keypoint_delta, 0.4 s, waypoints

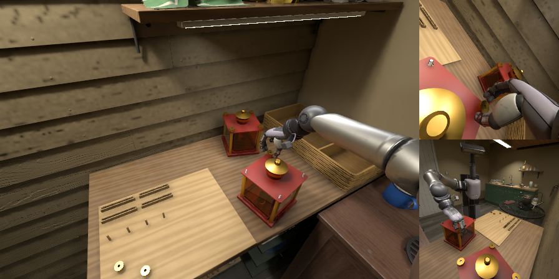R 209 436 493, 1 100 -2, -54 2 84, 31, tips 12 17 104, 20 61 105, 5 61 105, -8 34 55. Base. Camera 593, 0 61 79, 100 0 0

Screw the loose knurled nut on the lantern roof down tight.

R504500499502501526490499480t500507500i500494500m500491500r500500499 B500500500
